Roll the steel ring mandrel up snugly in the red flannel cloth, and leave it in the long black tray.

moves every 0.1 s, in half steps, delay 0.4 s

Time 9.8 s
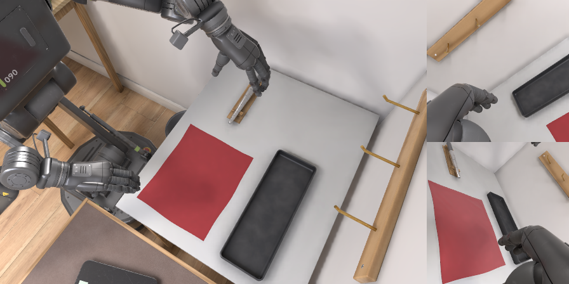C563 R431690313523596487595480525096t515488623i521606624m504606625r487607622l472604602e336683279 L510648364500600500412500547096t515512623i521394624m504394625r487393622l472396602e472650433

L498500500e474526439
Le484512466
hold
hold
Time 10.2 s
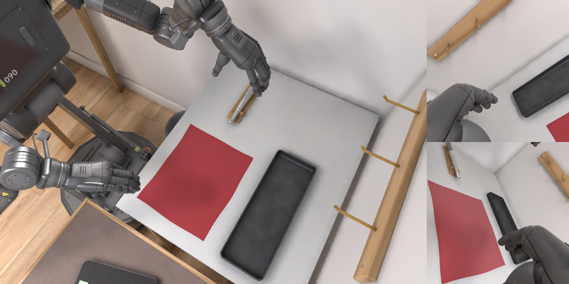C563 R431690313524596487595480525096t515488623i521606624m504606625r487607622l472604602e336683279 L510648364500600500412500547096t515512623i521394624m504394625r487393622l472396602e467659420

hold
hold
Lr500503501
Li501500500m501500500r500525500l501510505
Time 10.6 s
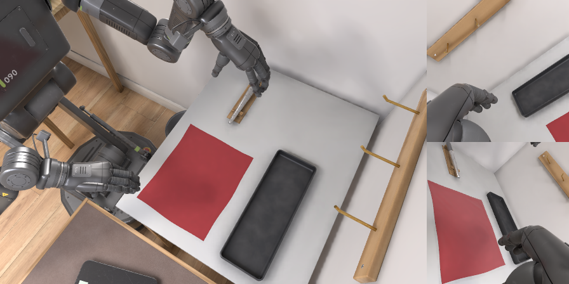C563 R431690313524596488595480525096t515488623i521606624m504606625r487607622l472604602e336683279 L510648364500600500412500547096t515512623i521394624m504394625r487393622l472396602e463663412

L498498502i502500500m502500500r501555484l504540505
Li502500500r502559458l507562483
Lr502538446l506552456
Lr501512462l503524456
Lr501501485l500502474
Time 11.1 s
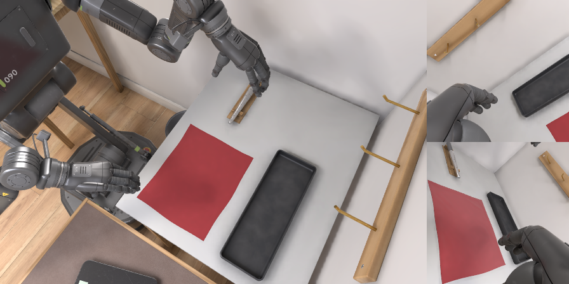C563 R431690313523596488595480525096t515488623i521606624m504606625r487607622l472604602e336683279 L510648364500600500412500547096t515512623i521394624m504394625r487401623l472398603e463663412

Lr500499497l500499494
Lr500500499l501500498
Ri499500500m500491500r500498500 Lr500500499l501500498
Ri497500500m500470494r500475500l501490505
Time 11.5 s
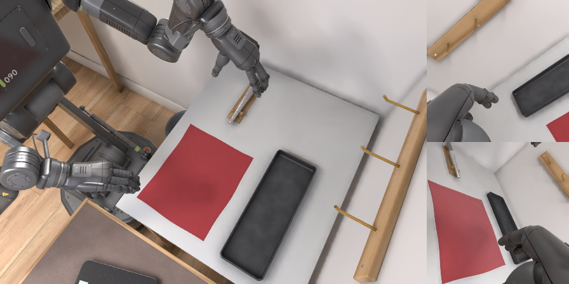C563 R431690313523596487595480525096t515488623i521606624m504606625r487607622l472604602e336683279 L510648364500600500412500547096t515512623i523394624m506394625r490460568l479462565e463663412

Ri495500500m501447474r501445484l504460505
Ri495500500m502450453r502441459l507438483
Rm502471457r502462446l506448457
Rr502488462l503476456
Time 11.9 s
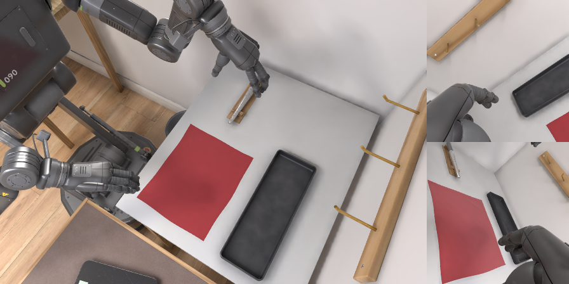C563 R431690313523596487595480525096t515488623i521606624m504601625r487605622l472604602e336683279 L510648364500600500412500547096t515512623i523394624m506394625r490460567l479461561e463663412

Rl500498474
Rm500499498l500501491
Rr500500499l500501497
Rt500502501i500492502l501500498 L499500504t500498501i500505501m500502500
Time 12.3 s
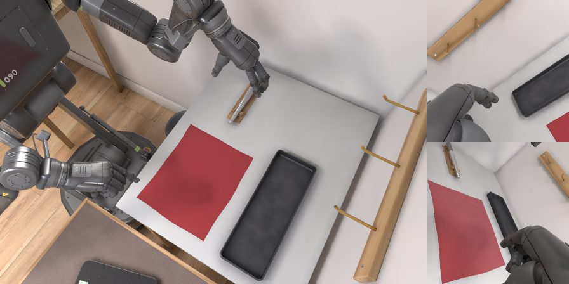C563 R431690313523596487595480525072t515488623i515605624m506545578r490540575l479538576e336683279 L510648364500600500412500547096t515512623i523394624m506394625r490460566l479461560e463663412

R500500502503500504500t500507502i500487502 L497518521t500493501i500511501m500508500
R500502502505500505500t500512501i500484501 L497540543500502498500t500489501i501514501m500512500
R502502502506500509500t500513501i500488500 L494564566t500487501i501512500m500512500
R502502502508500511500t500510500i500490500 L493576580498502498500t500488500i500511500m500512500
R502504500508500513500i500488500 L492584588498504498500t500488500i500511500m500512500
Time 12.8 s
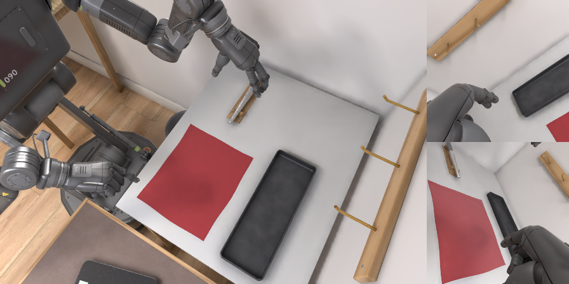C563 R431690313523596487595480525071t515488623i515604624m506544574r490540567l479539560e336683279 L510648364500600500412500547096t515512623i523396625m506394625r490460566l479461560e463663412

R500506498508502513500t500503498i500488500 L494586590t500488500i500512500m500512500
R500504500508502513500t500508500i500490500 L494584586500504500500t500488500i500511500m500512500
R500504500508500513500t500511500 L492584586t500489500i500505500m500510500
R502506500508500513500t500511500 L493582584500502498500t500497500i500504500m501505500
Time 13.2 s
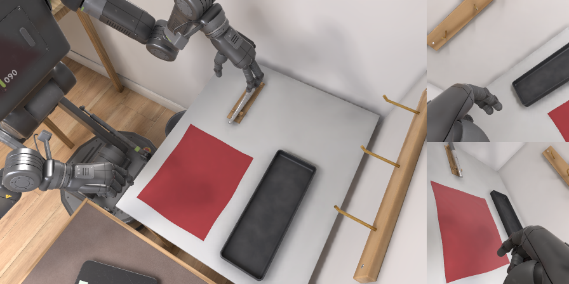C563 R431691313518598491596485525047t515503626i515586625m506543574r490540566l479539560e339683278 L509659375501600499412501548072t515497625i524412626m506409625r490460566l479461560e458673423

R502508500506500511500t500510500 L493582582500502498500t500498500m501503500
R500518500506500509500t500501499i500496499 L493578572500502498500m500501500
R500530500t500509498i501488497m500500498r500500498l500500498 L494572564t500491499i499505499m500505499r500500498l500499498
R500534498t500503500i500501500m500500501r500500499l499500500 L496560549t500499500i500500499m500501500r500500499l500500499e450520530
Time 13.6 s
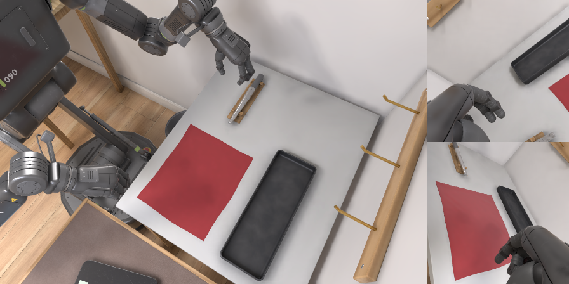C563 R431692313508600498597493523031t515512625i515573626m506543574r490540566l479539560e343682277 L508679394501600499414502551042t515482625i524426626m506425625r490460566l479461560e443687444

R498530498t500506500i500498500m500501500l500501500 L496546537t500499500i500499500e460514519
R498518498t500499501i499507501m500500501r500500501l500500501 L497526519r500500501l500500501
R500506500
L500500500
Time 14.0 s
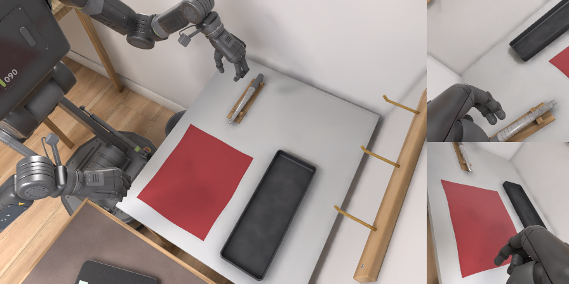C563 R431696314503600501597497523022t515519624i516568625m506543574r490540566l479539559e343682278 L507692407503600498414503552037t515480624i524428625m506427625r490460566l479461560e433691452

hold
hold
hold
hold
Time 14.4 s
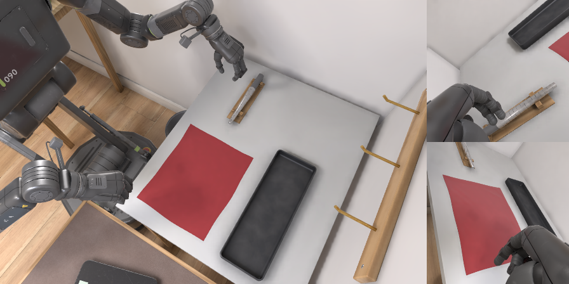C563 R431700314503600501597497523020t515522624i515571625m506543574r490540566l479539560e341683279 L507699412503600498414503551036t515479624i524427625m507428625r490460566l479461560e427693455

L500498498
hold
L500498498
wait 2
R500504500 L500502498e503502508
R500518500500500502500e502510489 L500516498e506506527
R500536500e503520479 L500536500e509516543
R500546498e502528475 L500548502e510524547
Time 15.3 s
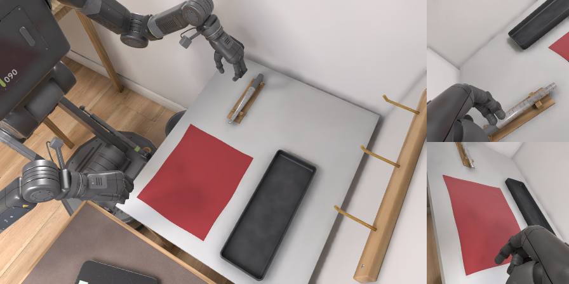C563 R431700314503600501597497523022t515521624i515573625m506543574r490540566l478539560e341683279 L507699412503600498414503551036t515479624i524427625m507428625r490460566l479461560e427693455

R500544498e503534479 L500546500e511526545
R500532500e505528481 L500530500e515516542
Re503512483 Le512498539
hold
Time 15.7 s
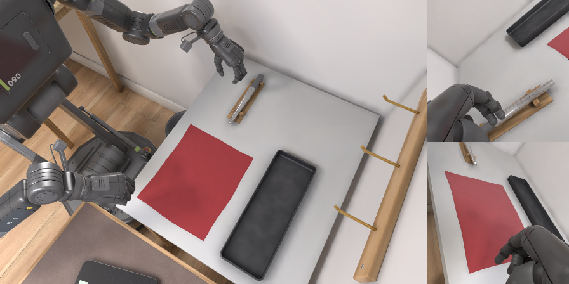C563 R431705314502600501597498523022t515521624i515573625m506543574r490540566l478539560e341685277 L507704412503600499414503551036t515479624i524427625m507428625r490460566l479461560e428694459

R500496498
hold
hold
hold
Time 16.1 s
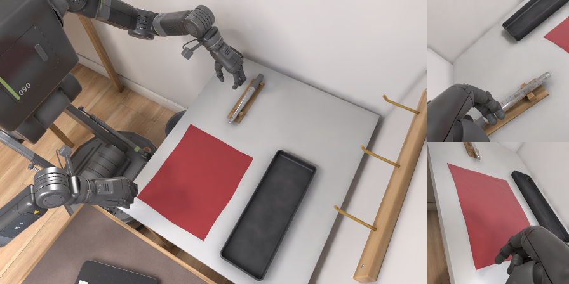C563 R431711314502600501597498523022t515521624i515573625m506543574r490540566l478539560e342691273 L507709412503600499414503551036t515479624i524427625m507428625r490460566l479461560e430697468

L519504493
L539508488
L558510482
L568514481
L564518482
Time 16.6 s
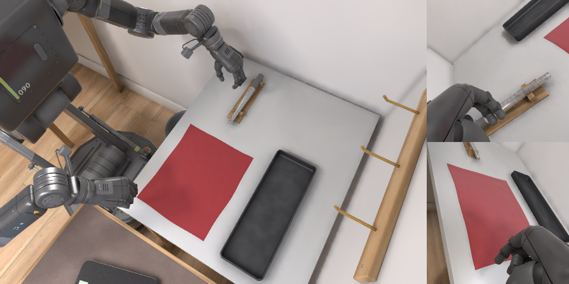C563 R431710313502600501597498523022t515521624i515573625m506543574r490540566l479539560e342690273 L507709412503600498414503551036t515479624i524427625m507428625r490460566l479461560e431696468

L552522483
L531528489
R498498500 L515532493
L504530499
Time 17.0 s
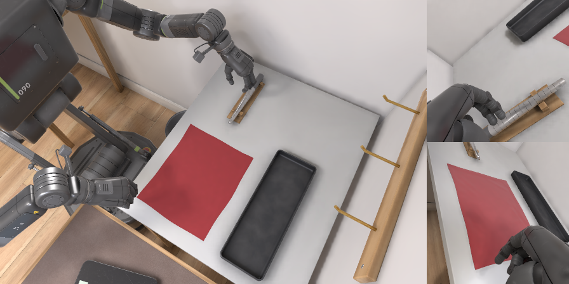C563 R431710313502600501597498523022t515521624i515573625m506543574r490540566l479539560e342690273 L517711409502600498414503551036t515479624i524427625m507428625r490460566l479461560e437695464

L502524500
L500514500
hold
hold
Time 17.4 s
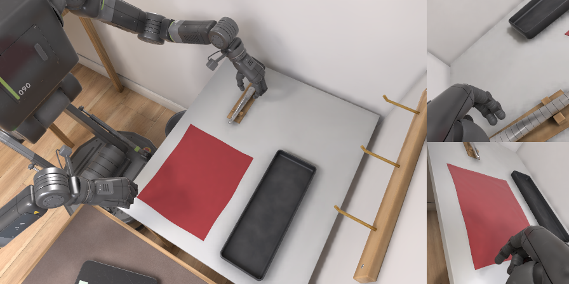C563 R431711313502600501597498523022t515521624i515573625m506543574r490540566l479539560e342690273 L524717407502600498414503552036t515479624i524427625m507428625r490460566l479461560e441695459

hold
hold
L500504498
L500508498
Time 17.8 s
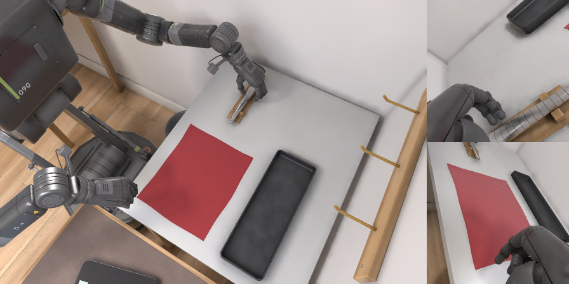C563 R431710314502600501597498523022t515521624i515573625m506543574r490540566l478539560e342690273 L525721407503600498414503551036t515479624i524427625m507428625r490460566l479461560e440696459

L498510500
L498508500
L498508500
L500498500t500501500
hold
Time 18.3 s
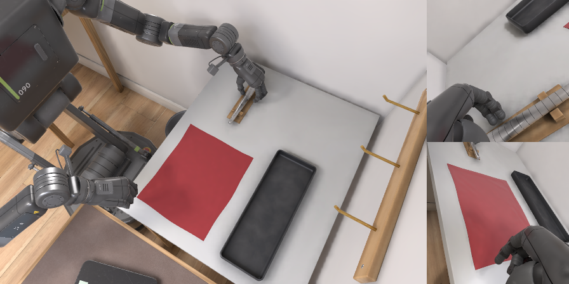C563 R431710313502600501597498523022t515521624i515573625m506543574r490540566l479539560e342690273 L525722406503600498414503551036t515479624i524427625m507428625r490460566l479461560e440696459

hold
hold
hold
hold
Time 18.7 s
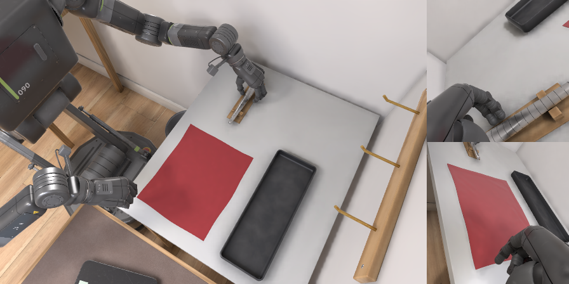C563 R431710313502600501597498523022t515521624i515573625m506543574r490540566l479539560e342690273 L524722407503600499414503551037t515479624i524427625m507428625r490460566l479461560e439696459

L498496498t500495500i500505500m500505500
L498492498
L500490500t500495500i500505500m500505500
L500490500t500496500i500505500m500505500
Lt500496500i500505500m500505500
Lt500501500i500505500m500505500
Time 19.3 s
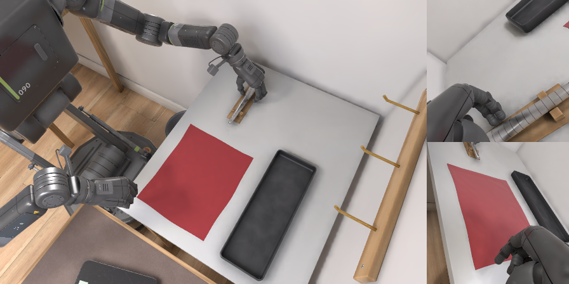C563 R431710314502600501597498523022t515521624i515573625m506543574r490540566l479539560e342690273 L524722406503600498414503551030t515476624i524431625m507431625r490460566l479461560e439696459

Li500505500m500505500
Li500505500m500505500
Li500505500m500501500
Li500506500
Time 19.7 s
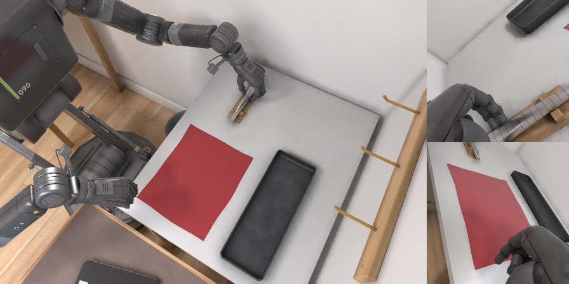C563 R431710314502600501597498523022t515521624i515573625m506543574r490540566l479539560e342690273 L525721407503600498414503551023t515474625i524436625m507436625r490460566l479461560e440696459

Lt501488497i499504498m499505497r500500499l500500499
Lt502477494i498509496m499510496r500500497l501500497
Lt503470490i497513494m499514494
Lr500500497
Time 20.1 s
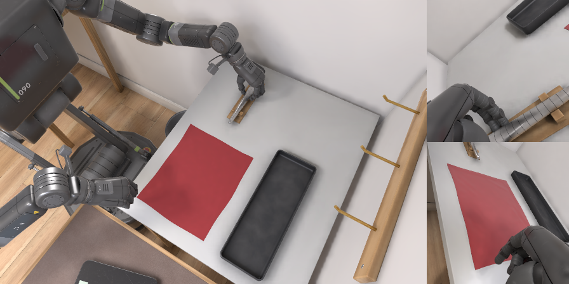C563 R431710313502600501597498523022t515521624i515573625m506543574r490540566l479539560e342690273 L525721406503600498414503551021t515476625i524441626m507440626r490460566l479461560e440696459

Lt503471490i498514494r500500497l501500497
hold
Lr500500497
L500496500r500499497l500500498
